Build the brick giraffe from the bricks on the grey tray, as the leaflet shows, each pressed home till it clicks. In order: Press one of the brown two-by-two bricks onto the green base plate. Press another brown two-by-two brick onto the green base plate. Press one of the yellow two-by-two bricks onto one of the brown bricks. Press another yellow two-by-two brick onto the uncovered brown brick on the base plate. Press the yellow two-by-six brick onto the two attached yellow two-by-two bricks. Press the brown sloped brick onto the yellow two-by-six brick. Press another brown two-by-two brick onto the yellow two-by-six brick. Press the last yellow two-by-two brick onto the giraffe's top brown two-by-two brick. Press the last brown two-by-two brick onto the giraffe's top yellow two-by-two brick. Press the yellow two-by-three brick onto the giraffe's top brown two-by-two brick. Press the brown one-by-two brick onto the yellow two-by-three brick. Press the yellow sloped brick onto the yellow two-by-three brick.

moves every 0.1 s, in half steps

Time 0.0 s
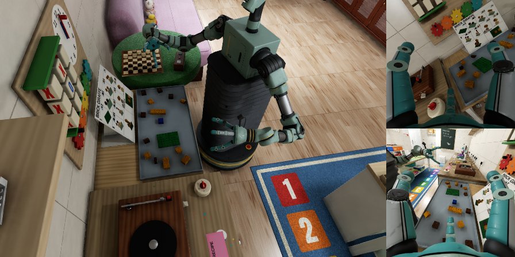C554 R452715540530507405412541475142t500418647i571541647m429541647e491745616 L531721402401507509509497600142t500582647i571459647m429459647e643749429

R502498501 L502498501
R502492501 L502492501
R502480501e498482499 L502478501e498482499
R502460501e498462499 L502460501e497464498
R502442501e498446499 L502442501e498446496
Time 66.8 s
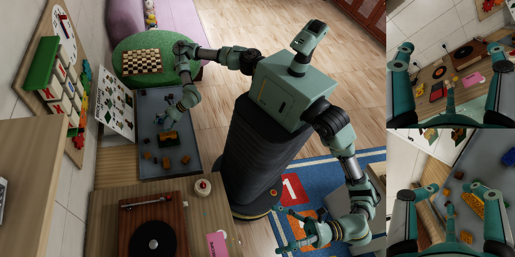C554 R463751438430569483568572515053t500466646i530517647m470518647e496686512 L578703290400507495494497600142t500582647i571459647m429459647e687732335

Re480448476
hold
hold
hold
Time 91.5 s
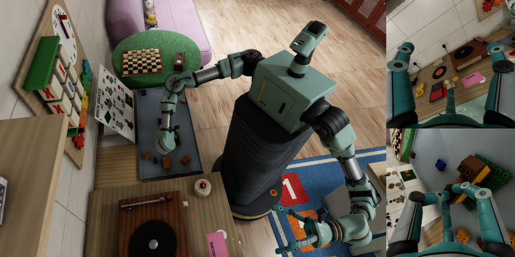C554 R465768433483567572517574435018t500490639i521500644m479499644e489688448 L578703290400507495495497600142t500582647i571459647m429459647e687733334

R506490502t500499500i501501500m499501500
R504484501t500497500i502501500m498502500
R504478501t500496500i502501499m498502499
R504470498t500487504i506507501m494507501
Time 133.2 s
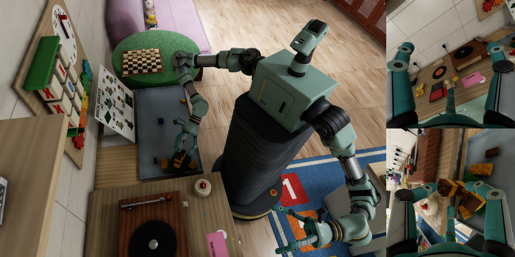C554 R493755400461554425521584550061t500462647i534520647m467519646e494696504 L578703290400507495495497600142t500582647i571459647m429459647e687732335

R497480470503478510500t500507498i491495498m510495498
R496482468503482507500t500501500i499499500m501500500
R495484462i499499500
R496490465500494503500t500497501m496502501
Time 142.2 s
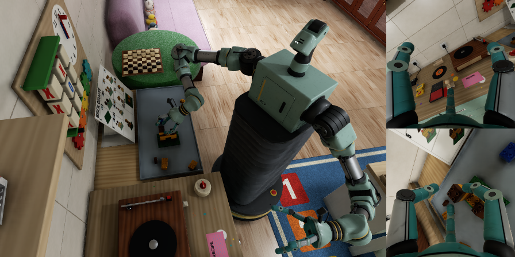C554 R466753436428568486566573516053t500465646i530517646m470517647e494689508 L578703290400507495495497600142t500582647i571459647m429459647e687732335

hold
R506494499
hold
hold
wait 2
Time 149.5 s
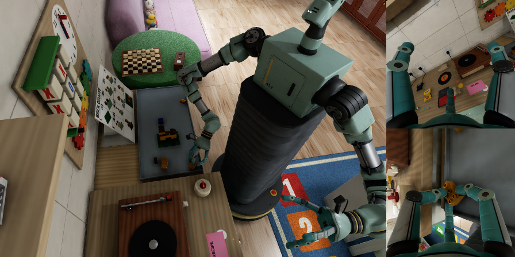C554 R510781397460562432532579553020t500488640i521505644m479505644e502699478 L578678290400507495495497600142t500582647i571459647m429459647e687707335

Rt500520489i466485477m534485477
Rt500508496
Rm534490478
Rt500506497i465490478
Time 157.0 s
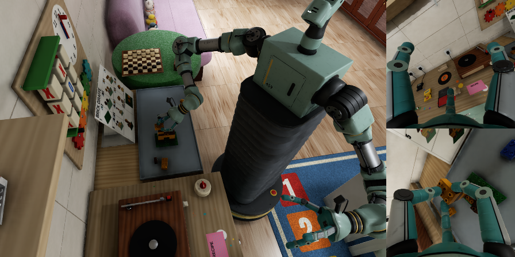C554 R466752436430569484568572513033t500472640i523497643m477498643e497676505 L578678291400507495495497600142t500582647i571459647m429459647e687707335

R504470501t500503500
R504462501t500503502i503506502m497506502
R504454495t500498504i507513503m494513503
R500452473498500499500t500495505i507514503m494514503e486476485
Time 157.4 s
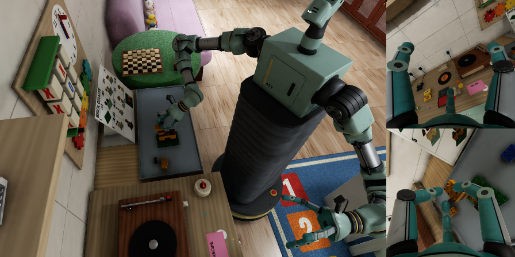C554 R466748436430569484568572513032t500474641i523500643m477501643e496674507 L578678291400507495495497600142t500582647i571459647m429459647e687707335

R497456443496500499500t500494504i504512502m496512502e479484460
R491478410492502497500t500496503i502508502e474502430
R488504387488502496500m499504501e475518408
R488540380486502495500t500499501
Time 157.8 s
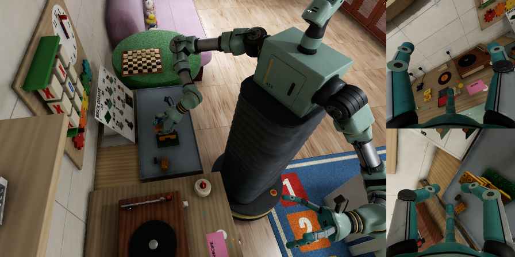C554 R464743425431570481569572510048t500468646i529515647m472515646e493673498 L578678291400507495495497600142t500582647i571459647m429459647e687707335

R489566386486502495500i500501500
R491592400489502495500i500501500m500501500
R494608417491502496500
R497612436492500497500
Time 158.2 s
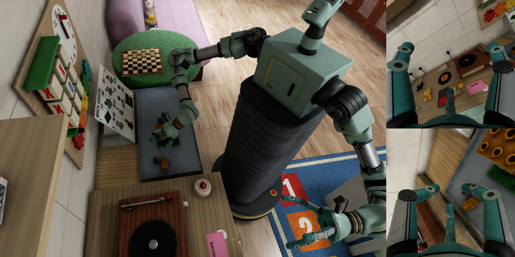C554 R461753410432570478571570505049t500467647i529516647m472516646e493682483 L578678290400507495495497600142t500582647i571459647m429459647e687707335

R500610456
R502590474
R503568485
R505540494
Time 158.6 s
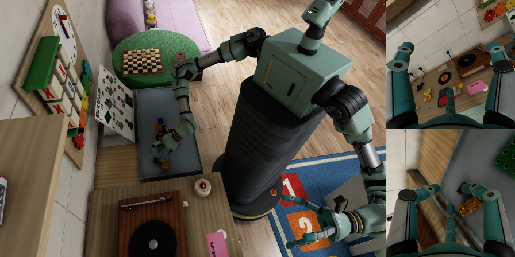C554 R460770402433570476572570503049t500467647i529516647m472516646e496691475 L578678290400507495495497600142t500582647i571459647m429459647e687707335

hold
R504508501
hold
hold
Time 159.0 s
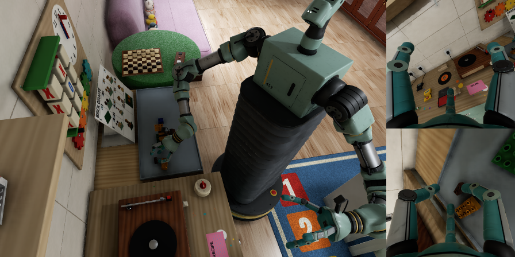C554 R461773402433570476572570503049t500467647i529516647m472516646e497692474 L578678291400507495495497600142t500582647i571459647m429459647e687707335

hold
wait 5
R497508500499500502500t500502499i497498499m503499499
R491520499t500507498i491495497m508495497
R488534496t500503499i496498499m503498499
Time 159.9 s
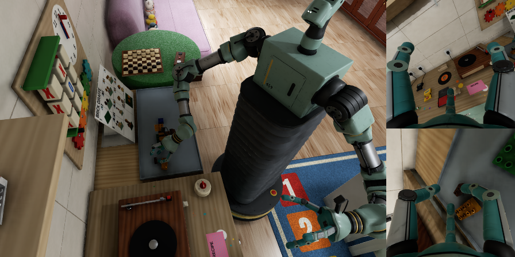C554 R460774402433570476571570503044t500470646i526515646m474515645e497693474 L578678291400507495495497600142t500582647i571459647m429459647e687707335

R488540496t500506499i492496498m508496498e508512469
R490536497t500497502i504503502m496503502
R491526499
R496514499m494503502
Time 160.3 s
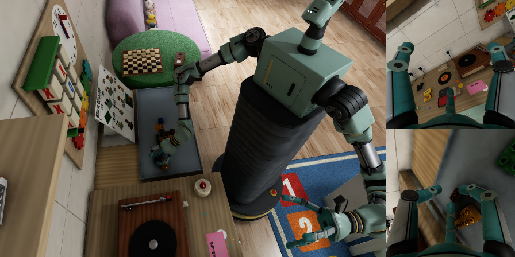C554 R457780401432570476571570503041t500471647i524514646m475515646e498694471 L578678290400507495495497600142t500582647i571459647m429459647e687707335

R500508500t500498500
hold
Ri501500500
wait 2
Rt500508500i492495500m507496500
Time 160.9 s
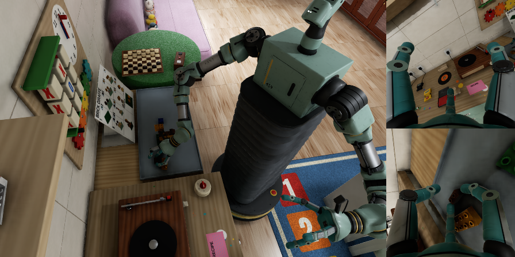C554 R457781401433570476571570503046t500469647i527516647m473516646e499695470 L578678291400507495495497600142t500582647i571459647m429459647e687707335

Rt500503499i496498499m504498499
Rt500513495i483491493m516491493
Rt500523490i472484483m528484484
Rt500529485i465480475m535480476
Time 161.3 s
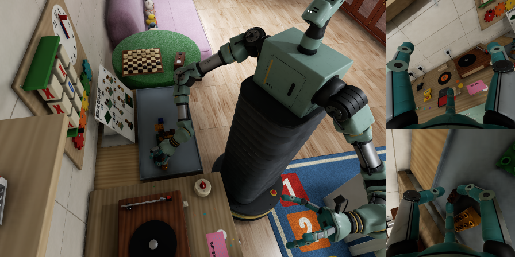C554 R457781401433570476571570503031t500478644i521511645m478510645e499695470 L578678291400507495495497600142t500582647i571459647m429459647e687707335

Rt500519489i466484477m534485478
Rt500510494m533490480
hold
Ri465487477
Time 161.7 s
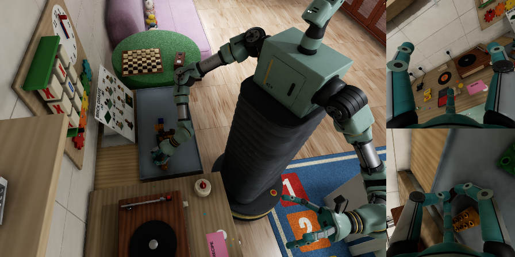C554 R457781401433570476571570503018t500491639i521505644m480503643e499695470 L578678291400507495495497600142t500582647i571459647m429459647e687707335

Rt500509495
R504496501i465488477m533491480
R504492501
R504486501
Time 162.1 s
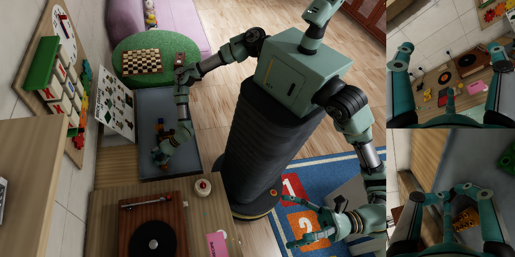C554 R457781401433570476571570503018t500491639i521505644m480503643e499695470 L578678291400507495495497600142t500582647i571459647m429459647e687707335

R504478501
R504462501m534492479
R505442504
R506418509
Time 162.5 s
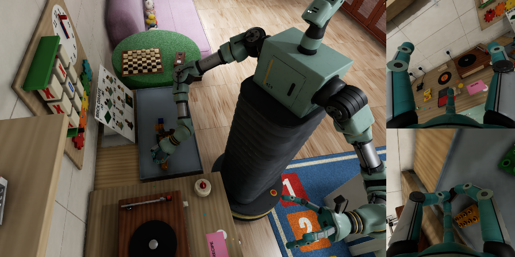C554 R457776401433570475571570503018t500491639i521505644m480503643e497692472 L578678291400507495495497600142t500582647i571459647m429459647e687707335

R508396520501500498500
R513384537504500498500
R517380552508500496500
R521386570509498494500e476420574
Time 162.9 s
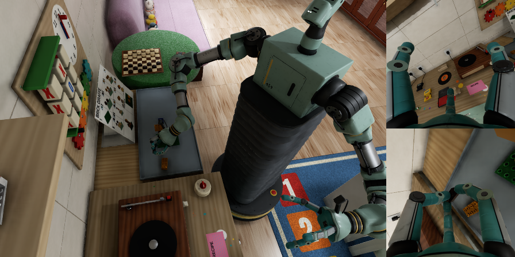C554 R458760406433571476572569504018t500491639i521505644m480503643e493683481 L578678291400507495495497600142t500582647i571459647m429459647e687707335

R525394585510498493500i465488476m534493479
R529412600510498493500
R533432608513498492500
R533456608513500492500
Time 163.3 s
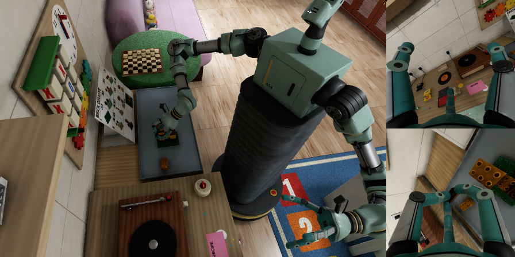C554 R461745421436574479575566508018t500491639i521505644m480503643e492671496 L578678291400507495495497600142t500582647i571459647m429459647e687707335

R530480598510500493500
R525502578509500494500t500508496m535494479
R519514553
R513518529
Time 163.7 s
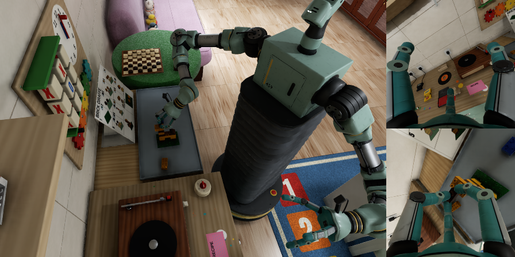C554 R465743434439577483577563512018t500491639i521504644m480504643e494668507 L578678291400507495495497600142t500582647i571459647m429459647e687707335

Ri464489475
hold
hold
R504500501
hold
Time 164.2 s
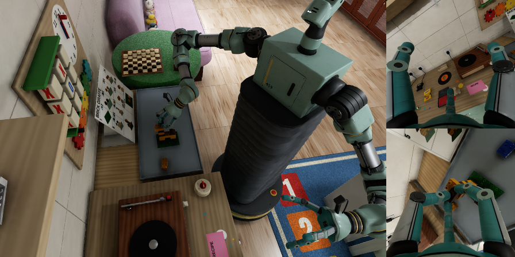C554 R465745436439578484577563512018t500491639i521504644m480504643e495668508 L578678291400507495495497600142t500582647i571459647m429459647e687707335

hold
R506502499500500497500t500507496i463490475m535493478
R506504499497502493500
R506506499i462490474
R506506499
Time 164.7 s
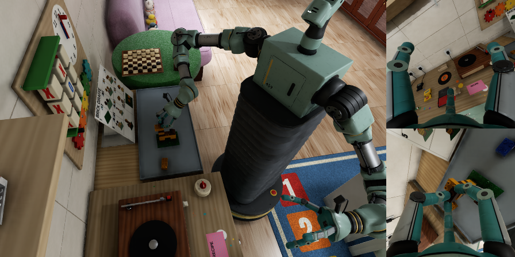C554 R465746436441579483578561511018t500491639i521504644m480504643e495668508 L578678291400507495495497600142t500582647i571459647m429459647e687707335

R506508499
R506508499
R506508499
R506508499
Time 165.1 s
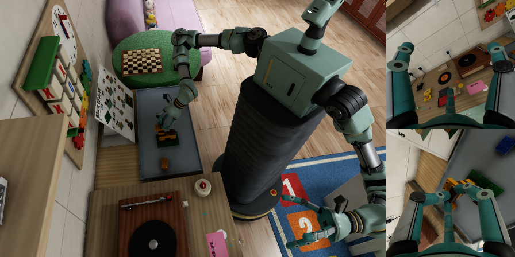C554 R466747436441579483579561511018t500491639i521504644m480504643e495668508 L578678291400507495495497600142t500582647i571459647m429459647e687707335

R507512500t500506497
R510518500
R512524501
R512530501i461491474m535493478
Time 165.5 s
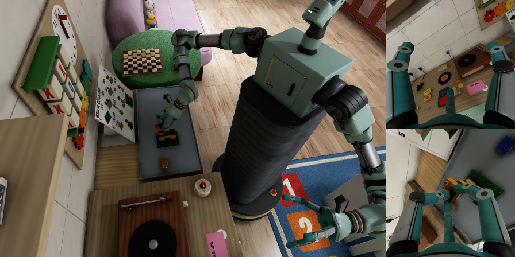C554 R466748436441579483578561511018t500490640i521504644m480504643e495669508 L579678291400507495495497600142t500582647i571459647m429459647e687707335

R512532501
R512532501t500512492i466490479m531491481
hold
R509528501
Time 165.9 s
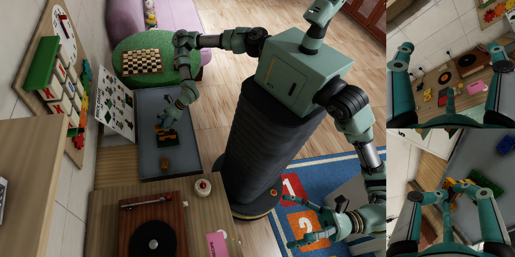C554 R466748436440578483577562510020t500487640i521501643m480501642e496670508 L579678291400507495495497600142t500582647i571459647m429459647e687707334

R506516502
R503504500
R503500500
hold
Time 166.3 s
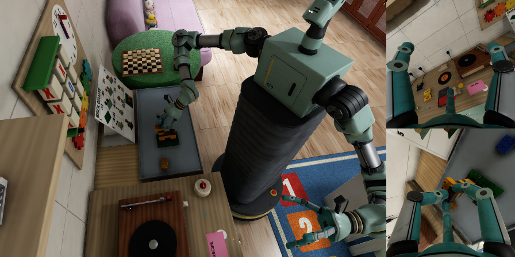C554 R466748436441579483578561511020t500487640i521501643m480500642e495669508 L578678290400507495494497600142t500582647i571459647m429459647e687707334

hold
hold
hold
hold
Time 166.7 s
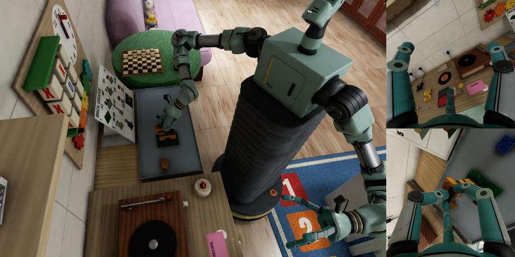C554 R466748436441579483579561511019t500488639i521501643m480501642e495669508 L579678291400507495495497600142t500582647i571459647m429459647e687707335

R503496500
R503488500
R501482498t500512494i466491478m532492480
R503478500
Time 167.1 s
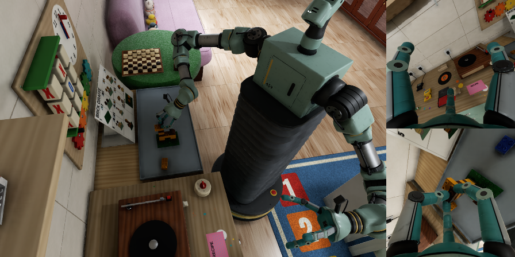C554 R466747436441579483579561511019t500489639i521502644m480501643e495668508 L578678290400507495495497600142t500582647i571459647m429459647e687707335

R506482499
R506488499
hold
Ri466489477
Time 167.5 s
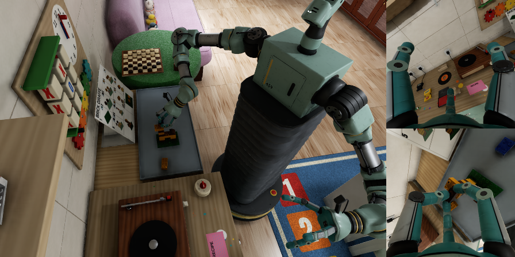C554 R466745436441579483579561511019t500489640i521502644m480501643e495667509 L579678291400507495495497600142t500582647i571459647m429459647e687707335

hold
hold
R506506499504498498500
R507512497506496495500
R507514497506496495500
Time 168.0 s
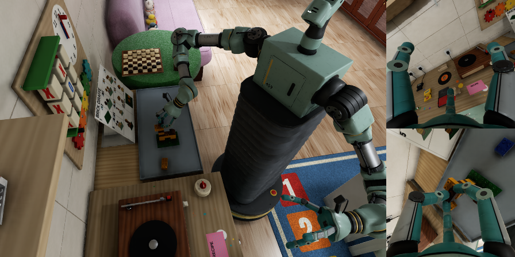C554 R466746436442580484579560512019t500489640i521502644m480501643e495667508 L578678291400507495495497600142t500582647i571459647m429459647e687707335

R507512497
R506508499
R506508499
R504508501
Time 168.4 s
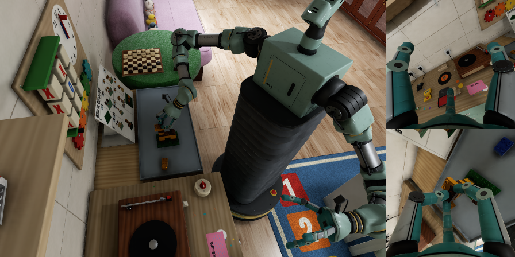C554 R466747436444581484580558514019t500489640i521502644m480501643e495668508 L578678291400507495495497600142t500582647i571459647m429459647e687707335

R506510499e496498492
R507512500
R510516500
R510522500
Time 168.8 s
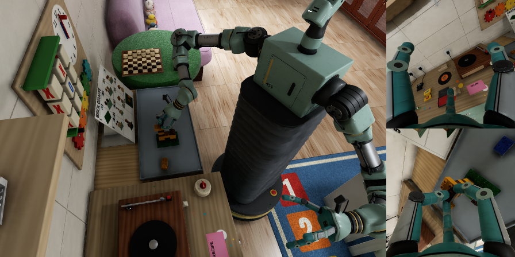C554 R466749436443581484580559514019t500489640i521502644m480501643e495668507 L579678291400507495495497600142t500582647i571459647m429459647e687707335

R512526501
R512526501
R512528501
Rt500514492i466492479m531493481
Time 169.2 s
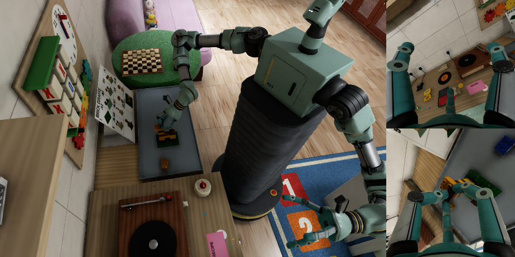C554 R466749436442580484579560514020t500487640i521500643m480500642e495669507 L579678291400507495495497600142t500582647i571459647m429459647e687707335

R510524503
R509512501
R504500501
R504498501
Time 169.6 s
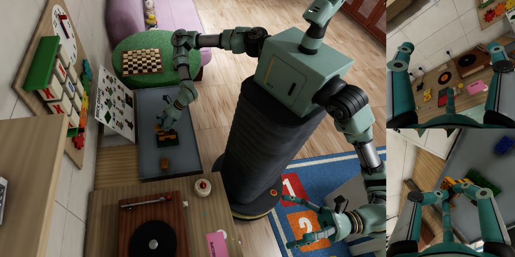C554 R466749436443581484580559514019t500488640i521501643m480500642e495668507 L578678290400507495494497600142t500582647i571459647m429459647e687707335

hold
hold
hold
hold
hold
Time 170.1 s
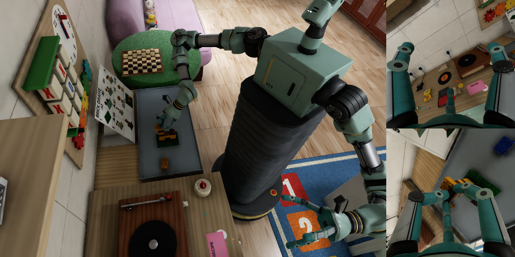C554 R466749436444581484580558514019t500489640i521502644m480501642e495668507 L578678291400507495495497600142t500582647i571459647m429459647e687707335

R507498500t500509495i473492485m525493486
R507494500t500503498i490497496m509498496
R506488499t500499500i501500500m499500500
R506482499t500498500i501501500m499501500
R504474498t500497500i502501500m498501500
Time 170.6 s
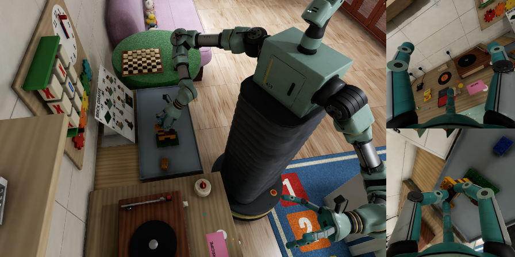C554 R466748436444581484580558514023t500487640i523503644m478502643e495667507 L578678291400507495495497600142t500582647i571459647m429459647e687707335

R506470499t500496501i503502500m498502500
R506462499t500488504i505508501m494508502
R506456502t500486505i505510502m495511503
R512458521500506500500t500487505i503510502m496510503
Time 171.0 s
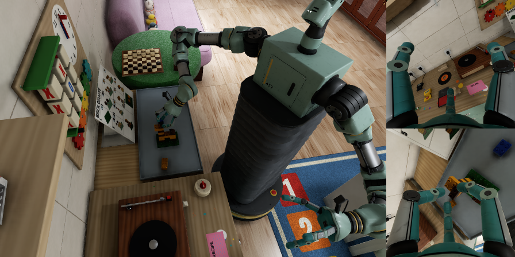C554 R466742436444581484580558514037t500476644i527509645m474508645e495665509 L578678291400507495495497600142t500582647i571459647m429459647e687707335

R517466542500516500500t500492503m498507502
R523478556502528501500t500495502i501504501m499504501
R526486563502538501500m499503500
R527496562502546501500
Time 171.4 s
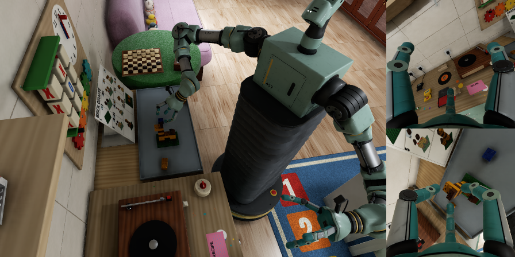C554 R469738444442581491581558505048t500468647i529516647m472515647e496663513 L578678291400507495495497600142t500582647i571459647m429459647e687707335

R526500560502550501500t500499500i500501500
R523502556503552502500
R525504555503552502500
R524506552503552502500
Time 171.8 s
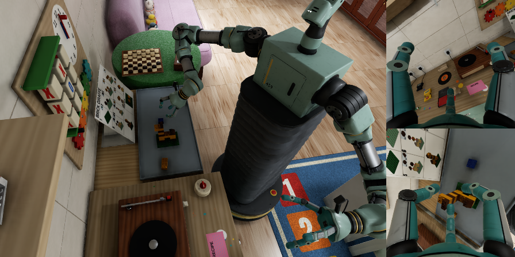C554 R471738453441581505580559486050t500467647i529516647m472516646e497664513 L578678291400507495495497600142t500582647i571459647m429459647e687707335

R523508551503552502500
R523508551503552502500e492502484
R521510550503552502500
R521510550503552502500
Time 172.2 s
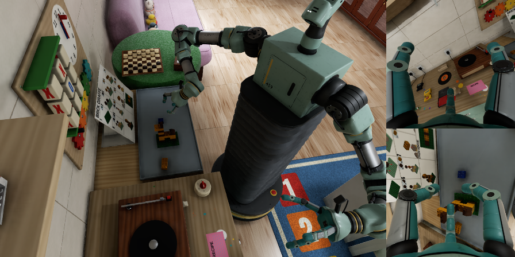C554 R474740461444580522572560465050t500467647i528516647m472516646e496665511 L578678291400507495495497600142t500582647i571459647m429459647e687707335

R519510548503552502500
R520512547503552502500
R520514547503552502500
R520514547504552501500
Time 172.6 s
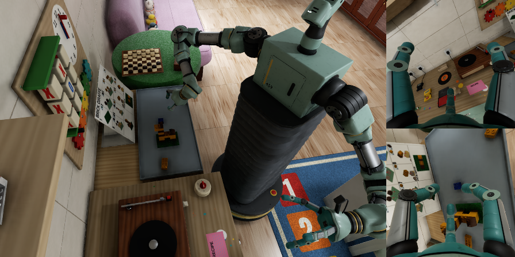C554 R477742470452579538559561447050t500467647i528516647m472516646e495665509 L578678291400507495495497600142t500582647i571459647m429459647e687707335

R519514548503552500500
R519516548503552500500
R519518548502552501500
R519518548504552501500
